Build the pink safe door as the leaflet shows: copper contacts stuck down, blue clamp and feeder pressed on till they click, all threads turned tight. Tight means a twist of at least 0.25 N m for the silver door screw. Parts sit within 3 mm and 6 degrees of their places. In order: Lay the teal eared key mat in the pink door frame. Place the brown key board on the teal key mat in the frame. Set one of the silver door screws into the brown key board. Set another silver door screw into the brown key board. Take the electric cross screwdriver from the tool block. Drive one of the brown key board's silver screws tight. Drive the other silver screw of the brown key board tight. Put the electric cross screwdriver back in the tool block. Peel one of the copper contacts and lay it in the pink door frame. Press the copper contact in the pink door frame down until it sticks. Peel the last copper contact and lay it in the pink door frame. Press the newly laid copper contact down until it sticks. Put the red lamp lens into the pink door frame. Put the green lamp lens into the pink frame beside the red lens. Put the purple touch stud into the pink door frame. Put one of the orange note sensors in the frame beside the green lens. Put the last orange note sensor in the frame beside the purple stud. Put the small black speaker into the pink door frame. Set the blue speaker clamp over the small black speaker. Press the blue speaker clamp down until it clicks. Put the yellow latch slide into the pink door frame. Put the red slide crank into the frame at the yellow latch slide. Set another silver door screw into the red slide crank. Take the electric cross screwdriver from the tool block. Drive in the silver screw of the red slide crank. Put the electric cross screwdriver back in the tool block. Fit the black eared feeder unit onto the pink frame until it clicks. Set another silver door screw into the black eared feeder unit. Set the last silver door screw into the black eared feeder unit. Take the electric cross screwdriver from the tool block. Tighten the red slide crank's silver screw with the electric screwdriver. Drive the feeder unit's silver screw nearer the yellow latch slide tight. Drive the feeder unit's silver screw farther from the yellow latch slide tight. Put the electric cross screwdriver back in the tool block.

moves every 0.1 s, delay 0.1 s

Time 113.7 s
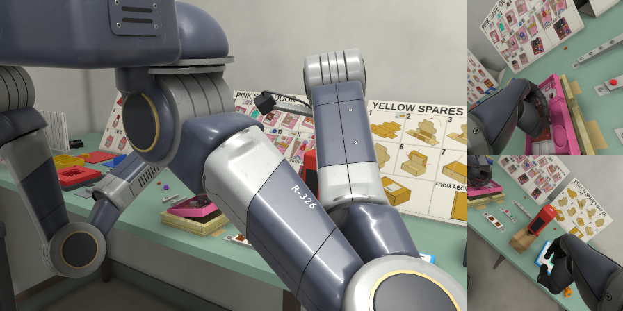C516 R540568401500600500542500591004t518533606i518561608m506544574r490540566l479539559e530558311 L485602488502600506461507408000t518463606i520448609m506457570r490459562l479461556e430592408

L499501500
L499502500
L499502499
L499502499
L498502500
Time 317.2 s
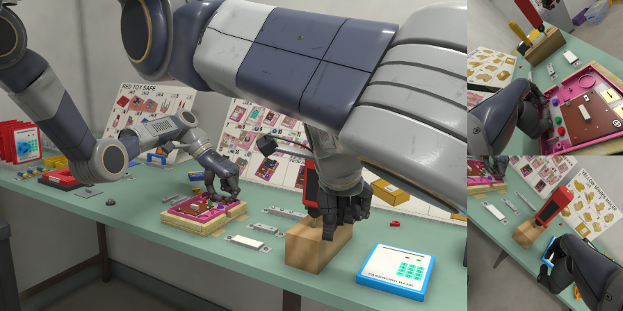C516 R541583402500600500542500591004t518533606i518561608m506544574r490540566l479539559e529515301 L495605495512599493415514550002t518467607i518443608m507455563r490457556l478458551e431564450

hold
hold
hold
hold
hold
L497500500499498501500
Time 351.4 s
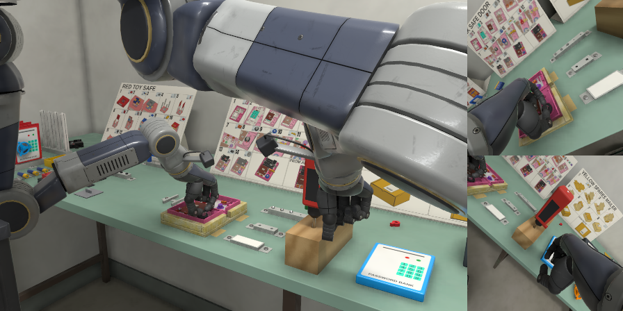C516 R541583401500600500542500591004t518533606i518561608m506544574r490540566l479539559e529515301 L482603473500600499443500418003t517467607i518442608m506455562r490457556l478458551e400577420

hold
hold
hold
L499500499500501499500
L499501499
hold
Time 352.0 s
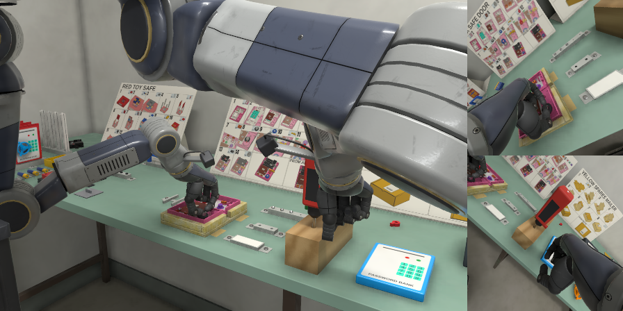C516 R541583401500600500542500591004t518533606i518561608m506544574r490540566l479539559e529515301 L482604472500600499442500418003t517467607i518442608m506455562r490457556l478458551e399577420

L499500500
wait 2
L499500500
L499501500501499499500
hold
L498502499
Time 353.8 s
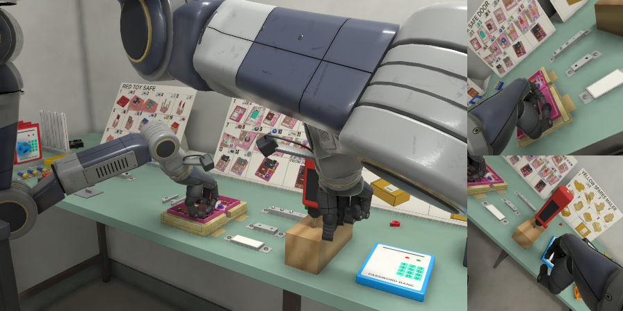C516 R541583401500600500542500591004t518533606i518561608m506544574r490540566l479539559e529515301 L482605473501600500443501418004t517467606i518441608m506455562r490457556l478458551e398577419

hold
hold
Lt500503501
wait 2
Lt499503502
hold
L499500499
L498499499
L498496499
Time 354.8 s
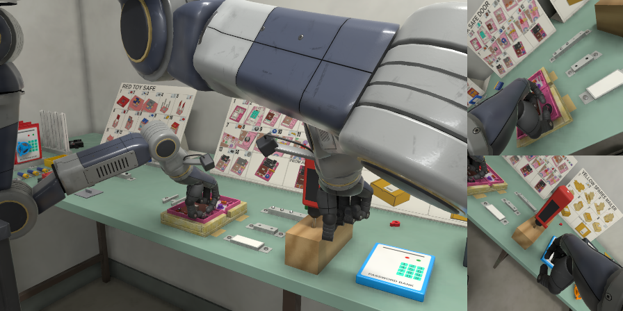C516 R541583401500600500542500591004t518533606i518561608m506544574r490540566l479539559e529515301 L483605473501600500443501418008t516470607i518439608m506455562r490457556l478458551e399577419

L498492499t500502501
L499486500t500499500i499499500m500501502r500501502l500501501
L499480500t501497499m500501507r500502504l501502503
L499480500m500502507r500504505l501502506
L499486500t501498499i500500499m500501507r500502506l500500504
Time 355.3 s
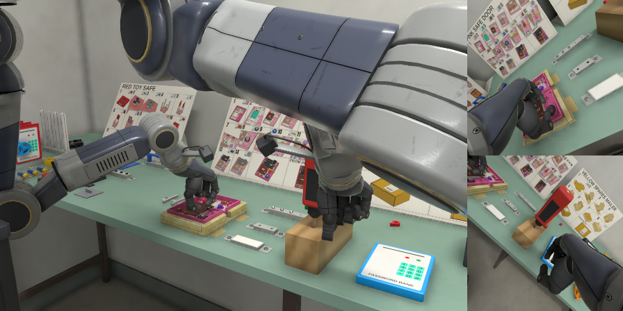C516 R541583401500600500542500591004t518533606i518561608m506544574r490540566l479539559e529515301 L482598473501600500443501418007t517470607i518438609m507456567r490458559l478460553e401577420

L499493500m500500505r500500504l500501503
L499497500m500500502r500499503l500500502
Lm500500502r500500502
Lm500500502r500500502l500500502
hold
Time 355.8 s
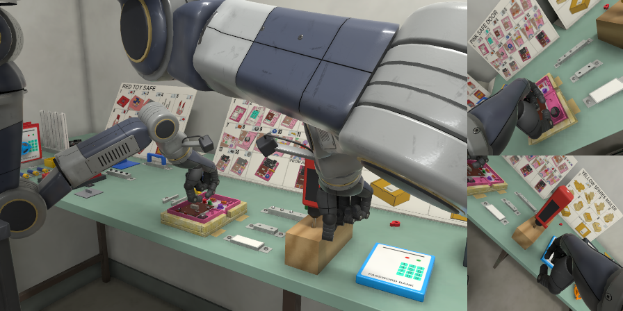C516 R541583401500600500542500591004t518533606i518561608m506544574r490540566l479539559e529515301 L482595473501600500443501418005t517468606i518438608m507457574r490460566l479461560e402577421

Lr500500501
Ll501500501
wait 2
L498502499499500501500t500495500i501505500
L498505499497500502500
L498507500496500503500i500505500
L498508501495500503500i500502500
L497509500495500503500t500499500
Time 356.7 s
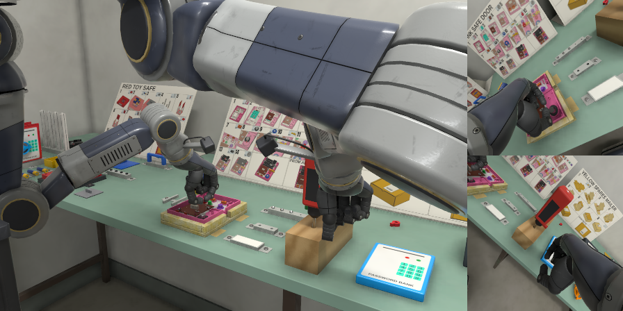C516 R541583401500600500542500591004t518533606i518561608m506544574r490540566l479539559e529515301 L482598472497600495443494418000t517463607i518443608m507457574r490460566l479461560e404577421

L497509499495500503500t500502500
L498506499496500503500t500500499i500503499m500499499r500500499l500500499
L499503500t500499500i500501500m500499500r500500501l500501500
Lt500498499i500502499r499500500
Lt500499500i500499500r500500501
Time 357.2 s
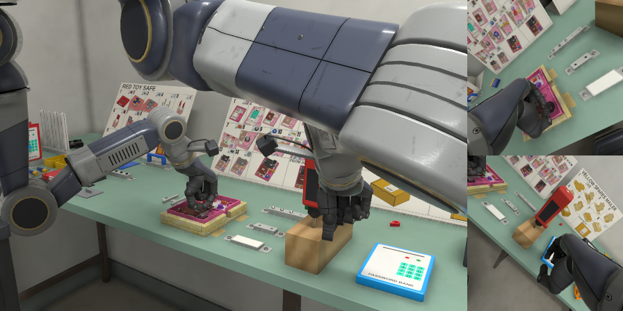C516 R541583401500600500542500591004t518533606i518561608m506544574r490540566l479539559e529515301 L481601472493599489443487419000t517463606i519445608m507456574r490460566l479461559e406577422

L498500500
Li500499501
hold
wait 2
L499501499499500500500
L499503499499500501500
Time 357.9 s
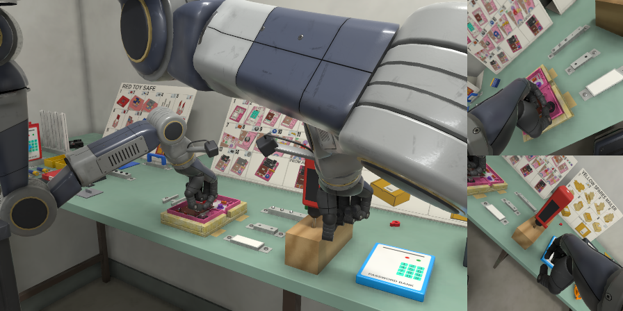C516 R541583401500600500542500591004t518533606i518561608m506544574r490540566l479539559e529515301 L481602472493599489443486419000t518463606i519444608m507456574r490460566l479461560e406577422

L499504500
L499504500
L499503499
L499502499
L499501500
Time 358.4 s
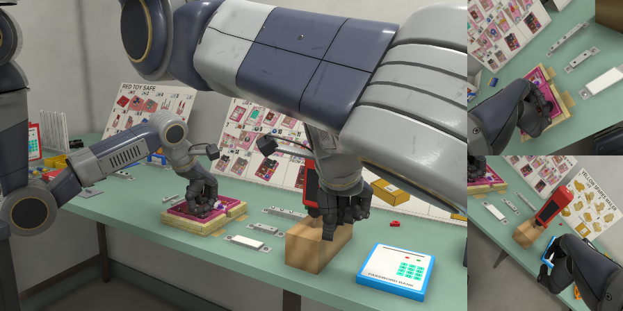C516 R541583401500600500542500591004t518533606i518561608m506544574r490540566l479539559e529515301 L481604472492599488444486419000t518463606i519444608m507456574r490460566l479461560e406577422

L499501501
hold
L498500501
L497500500
hold
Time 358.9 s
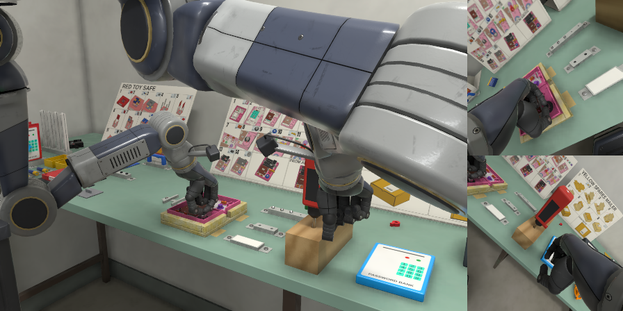C516 R541583401500600500542500591004t518533606i518561608m506544574r490540566l479539559e529515301 L481604472492599488444486419000t518463606i519444608m507456574r490460566l479461560e405577422

L498500499
L498501498
L499501498
L500501498i499499500
hold
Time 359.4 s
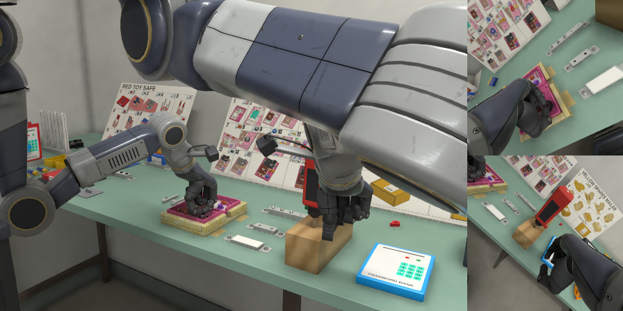C516 R541583401500600500542500591004t518533606i518561608m506544574r490540566l479539559e529515301 L481604472492599488444486419000t518463606i519444607m507456574r490460566l479461560e405577422

L500501499
hold
L501501500
Li499499501
L500501501i499499502
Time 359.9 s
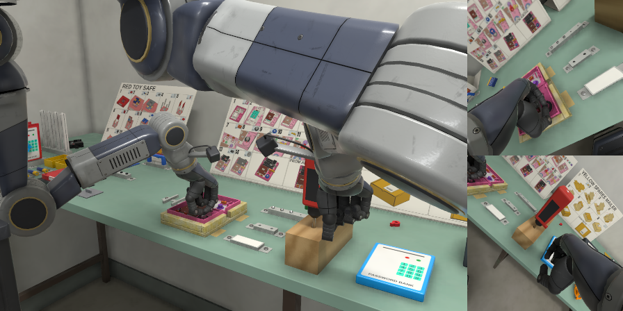C516 R541583401500600500542500591004t518533606i518561608m506544574r490540566l479539559e529515301 L482605472492599488444486419000t518463606i519444607m507456574r490460566l479461560e406577422

hold
L497501501
hold
L496501501i499498501
L496501500
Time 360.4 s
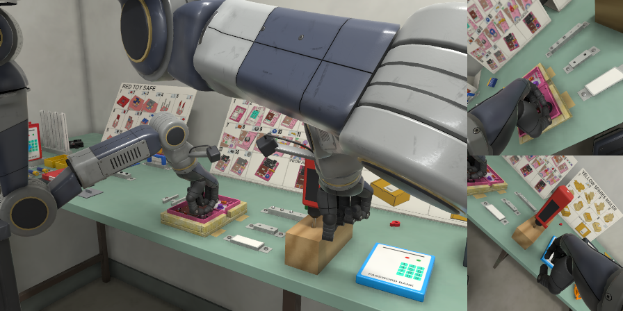C516 R541583401500600500542500591004t518533606i518561608m506544574r490540566l479539559e529515301 L482604472492599488443486419000t518463606i519444608m507456574r490460566l479461560e406577422

Li499498502
L497501499
L497501498
hold
L498502499
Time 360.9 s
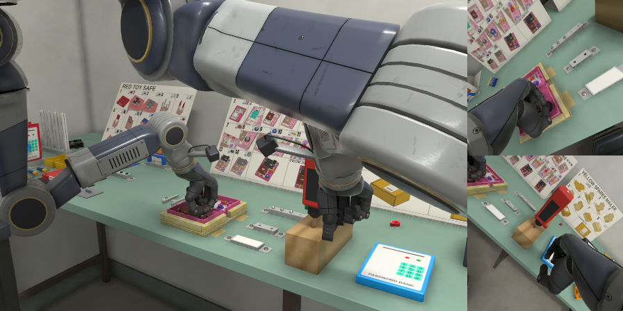C516 R541583401500600500542500591004t518533606i518561608m506544574r490540566l479539559e529515301 L481604472492599488444486419000t518463606i518443608m507456574r490460566l479461560e405577422

L499502499
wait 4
L498501500i499500501
L498500500
L499499500
L499498499
L498497499
L498496500
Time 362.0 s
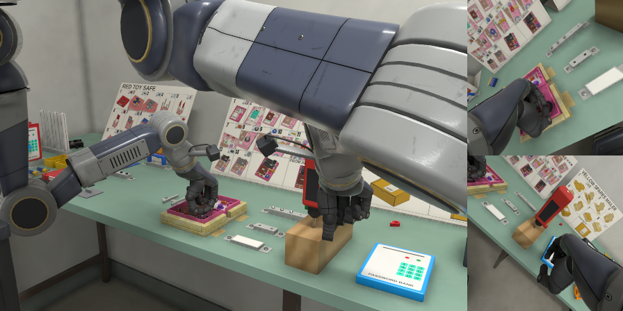C516 R541583401500600500542500591004t518533606i518561608m506544574r490540566l479539559e529515301 L481603472492599488443486419000t518463606i518443609m507456574r490460566l479461560e406577422

L499497500i500500499
hold
L499499500
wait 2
L499494500t500506501i499494500
L499488500
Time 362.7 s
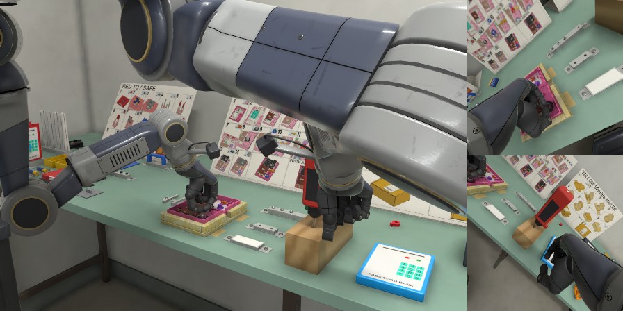C516 R541583401500600500542500591004t518533606i518561608m506544574r490540566l479539559e529515301 L481603472492599488444485419000t518463606i518443608m507456574r490460566l479461560e406577422

L499481500t500505500
L499479500
L499486499
L498495499
hold
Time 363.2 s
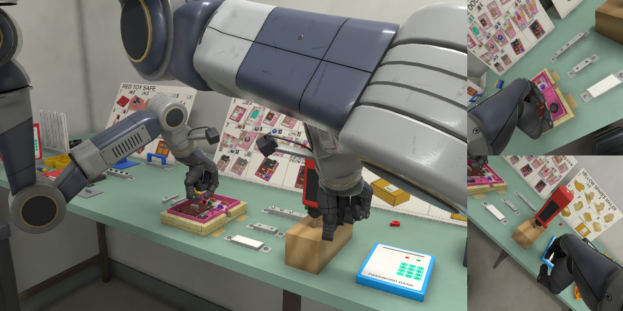C516 R541583401500600500542500591004t518533606i518561608m506544574r490540566l479539559e529515301 L481595472492599488444486419007t517468606i518437608m507456574r490460566l479461560e409576424

hold
hold
R510494496500504500500e506481500
R523488491500508500500e510462503
R533483488500511500500e511445505 L499499500
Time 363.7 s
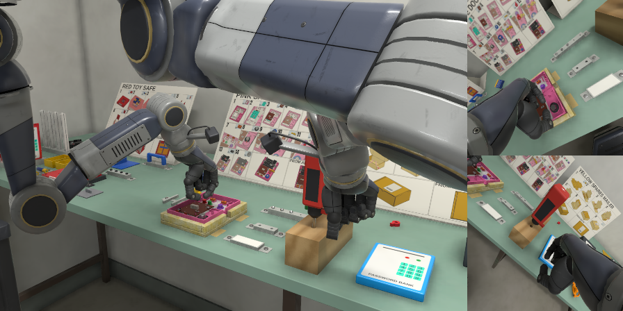C516 R548580399500600500549500587004t518533606i518561608m506544574r490540566l479539559e531507301 L481595472492599488444486419007t517468606i518437608m507456574r490460566l479461560e410576424

R540480486500513500500e507445507
R543478486500514500500e501457505
R543478485500514500500e497469503
R543478484500514499500
R543478484500514499500e496486501
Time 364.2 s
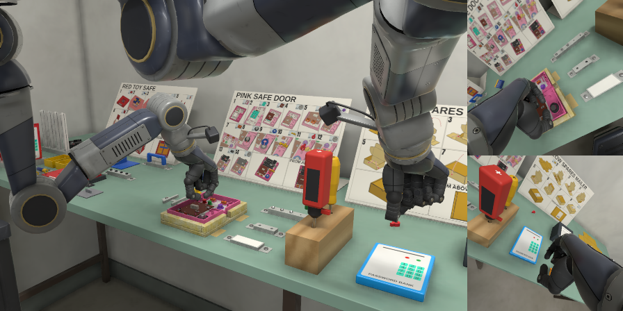C516 R572569391500600500570500571004t518533606i518561608m506544574r490540566l479539559e532485304 L481595472492599488444486419007t517468606i518437608m507456574r490460566l479461560e410576424

R543478485500514500500e498497499
R543478485500514500500e500501499
R543478484500514499500e503502502
R543478484500514499500e505501504
R543478485500515500500e508502506
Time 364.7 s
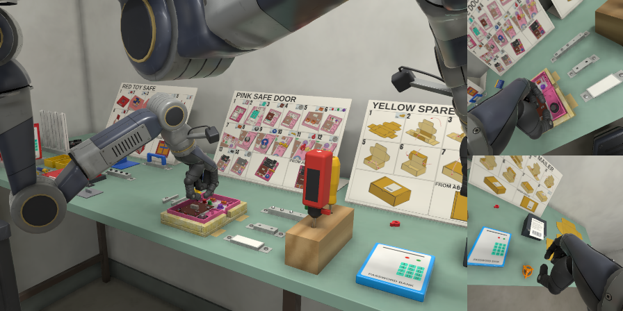C516 R594558383500600500585500553004t518533606i518561608m506544574r490540566l479539559e532484304 L481594472492599488444486419007t517468606i518437608m507456574r490460566l479461560e409576424

R543478485500515500500e510499509
R543478485500514499500e512497512
R543478485500514499500e513501512
R542478485499514499500
R540479485499514500500
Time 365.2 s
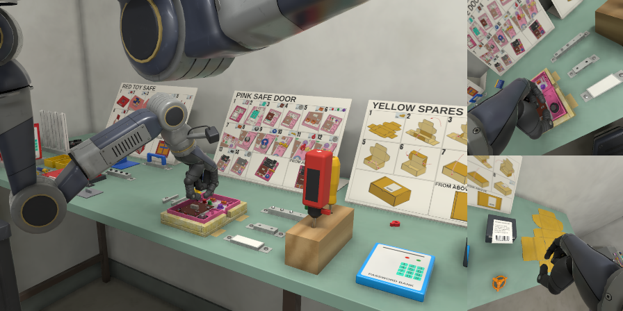C516 R618547375500600500596500528004t518533606i518561608m506544574r490540566l479539559e539484311 L481594472492599488444486419007t517468606i518437608m507456574r490460566l479461560e409576424

R530484489500510500500
R517490494500506499500
R506495497
hold
hold
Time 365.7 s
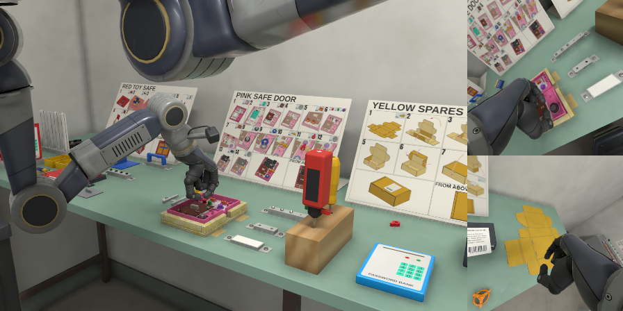C516 R628542372500600500598500518004t518533606i518561608m506544574r490540566l479539559e542484315 L481594472492599488444486419007t517468606i518437608m507456574r490460566l479461560e409576424

hold
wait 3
R497498500
hold
hold
hold
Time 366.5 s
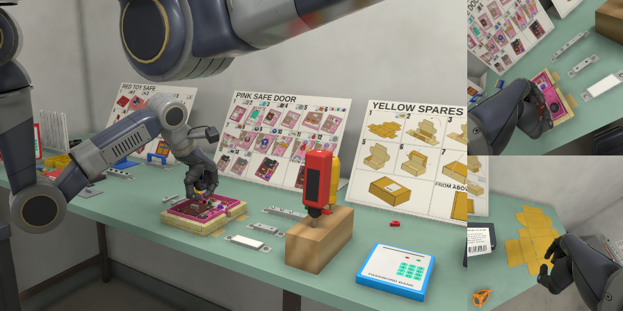C516 R627542372500600500598500518004t518533606i518561608m506544574r490540566l479539559e542484314 L481594472492599488444486419007t517468606i518437608m507456574r490460566l479461560e409576424

R487499507500497500500 L492492508500502499500
R474498514500493500500e494506491 L484485517501504499500
R462497520500489500500 L476481526501505499500
R455497524500486500500 L469480532501506498500
R452497525500486500500e490497490 L466480535501506498500e509497506
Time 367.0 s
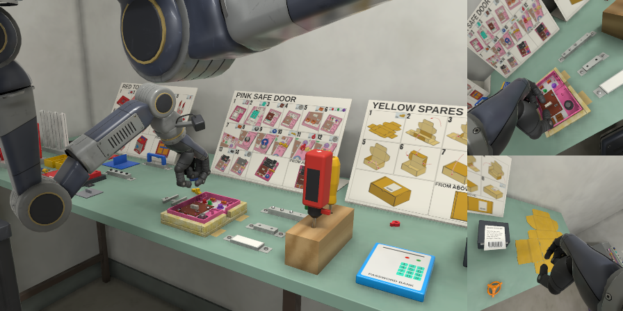C516 R610541381500600500594500535004t518533606i518561608m506544574r490540566l479539559e538485310 L470586485493599490436488424007t517469606i518437608m507456574r490460566l479461560e411576425

R452498525500486500500e492505490 L467481536502506498500
R453498525500486500500e496511493 L468481535502506499500
R453498526500485501500e498508496 L467481536502506499500
R453498526500485501500e498501497 L467481536501507499500
R452498525500486501500e500499500 L467481535501507499500
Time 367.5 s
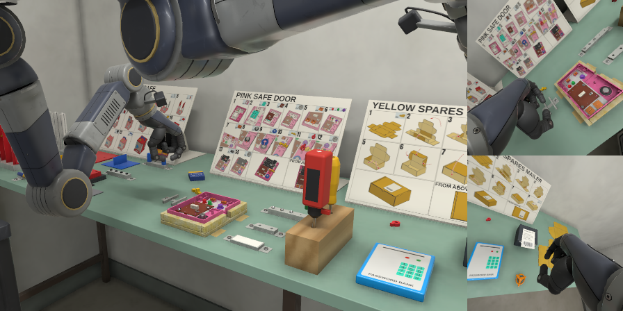C516 R588541394500600499582500557004t518533606i518561608m506544574r490540566l479539559e535487306 L455577503495600493428492431007t517469606i518437608m507456574r490460566l479461560e418573435

R452497525501486500500e501498502 L467480535502506498500
R453498526501486500500e505498506 L466480535502506498500
R453498525500486501500e508497509 L466481535502507499500
R453498525500486501500e511497513 L467481536501507499500
R452498526500486500500e513495514 L468481536501506498500
